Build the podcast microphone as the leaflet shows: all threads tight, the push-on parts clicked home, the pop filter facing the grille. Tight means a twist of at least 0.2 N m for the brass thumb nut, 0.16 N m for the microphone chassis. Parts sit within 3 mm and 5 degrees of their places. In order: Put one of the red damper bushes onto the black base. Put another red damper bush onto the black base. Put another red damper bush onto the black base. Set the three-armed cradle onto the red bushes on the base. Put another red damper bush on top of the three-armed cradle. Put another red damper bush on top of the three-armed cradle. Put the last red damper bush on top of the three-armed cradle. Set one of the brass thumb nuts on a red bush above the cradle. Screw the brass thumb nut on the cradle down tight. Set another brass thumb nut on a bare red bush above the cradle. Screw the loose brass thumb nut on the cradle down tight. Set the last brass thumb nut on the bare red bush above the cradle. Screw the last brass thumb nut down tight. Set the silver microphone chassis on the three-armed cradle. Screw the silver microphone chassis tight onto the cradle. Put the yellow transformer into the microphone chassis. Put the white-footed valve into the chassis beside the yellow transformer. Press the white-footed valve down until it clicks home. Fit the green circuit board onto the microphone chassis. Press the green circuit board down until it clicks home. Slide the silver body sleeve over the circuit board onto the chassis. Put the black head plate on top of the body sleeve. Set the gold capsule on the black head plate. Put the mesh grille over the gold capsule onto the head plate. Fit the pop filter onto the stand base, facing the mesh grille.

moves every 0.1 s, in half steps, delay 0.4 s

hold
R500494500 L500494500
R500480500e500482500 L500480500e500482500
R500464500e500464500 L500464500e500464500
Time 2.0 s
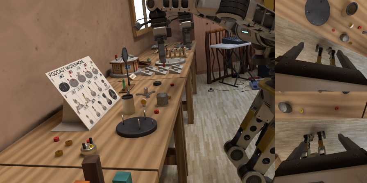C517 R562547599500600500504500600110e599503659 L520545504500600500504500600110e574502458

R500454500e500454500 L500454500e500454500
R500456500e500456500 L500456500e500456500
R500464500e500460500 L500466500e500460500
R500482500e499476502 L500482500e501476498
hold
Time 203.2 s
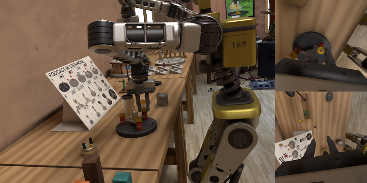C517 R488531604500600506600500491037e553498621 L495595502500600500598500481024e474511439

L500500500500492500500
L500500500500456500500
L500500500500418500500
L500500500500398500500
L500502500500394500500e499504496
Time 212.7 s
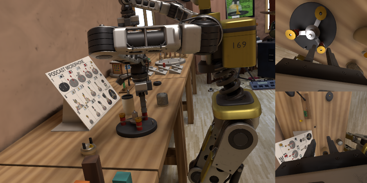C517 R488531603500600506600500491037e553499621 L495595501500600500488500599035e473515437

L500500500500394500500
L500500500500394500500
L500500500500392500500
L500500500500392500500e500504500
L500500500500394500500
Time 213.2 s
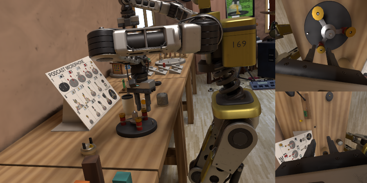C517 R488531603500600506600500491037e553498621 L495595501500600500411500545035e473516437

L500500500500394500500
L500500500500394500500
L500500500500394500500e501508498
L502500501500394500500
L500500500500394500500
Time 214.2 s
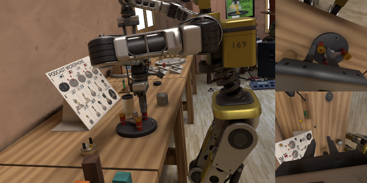C517 R488531603500600506600500491037e553499621 L495595501500600500493500400035e473521435

hold
hold
L500500500500502500482
hold
hold
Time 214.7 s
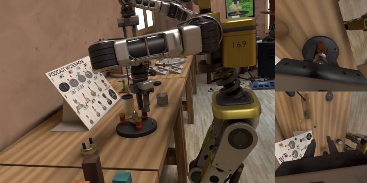C517 R488531603500600506600500491037e553498621 L495594502500600500557500418035e474524434

hold
L500500500500508500500
L500500500500544500490e499486504
L500500500500582500500
L500500500500602500500
L500500500500606500500
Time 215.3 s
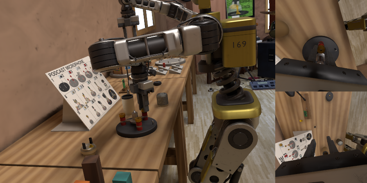C517 R488531603500600506600500491037e553499621 L495594502500600500556500417024e474524434

L500500500500606500500
L500500500500606500500
L500500500500606500500e500484506
L500500500500606500500
L500500500500606500500
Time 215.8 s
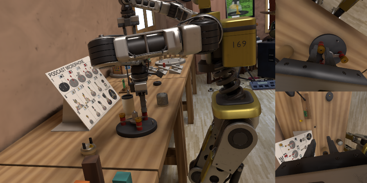C517 R488531603500600506600500491037e553498621 L495594501500600500490500401024e473521435

L500500500500606500500
L500500500500606500500
L500500500500608500500e500486506
L500500500500608500500
L500500500500606500500
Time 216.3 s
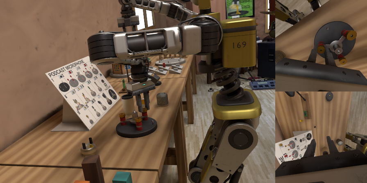C517 R488531603500600506600500491037e553499621 L495595501500600500412500453024e473519436

L500500500500606500500
L502500501500606500500e500488506
L502500501500606500500
L502500501500606500500
L502500501502606501500
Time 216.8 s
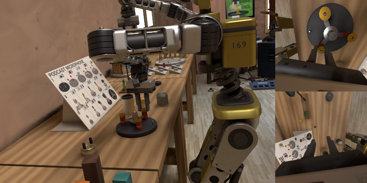C517 R488531603500600506600500491037e553499621 L495595501500600500412500548024e473516437

L502500501502606501500
L502500501500608500500e500486506
L502500501500608500500
L502500501500606500500
L502500501500606500500
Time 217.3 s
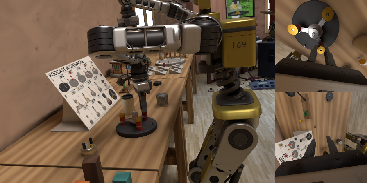C517 R488531603500600506600500491037e553499621 L495595501500600500481500598024e473514437

L502500501500606500500
L501500498500606500500
L501500498500606500500e501490502
L501500498500600500500
L500500500500564500500
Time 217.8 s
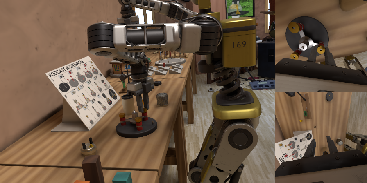C517 R488531603500600506600500491037e553499621 L495595502500600500578500563024e473512438

hold
hold
L500500500500500500500
L501500498500500500511
hold
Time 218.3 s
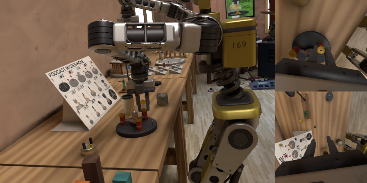C517 R488531604500600506600500491037e553499621 L495595502500600500599500486024e474511439

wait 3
L500498500
L499498502500492500500
L499500502500456500500
L500500500500418500500
L500500500500398500500e500502500
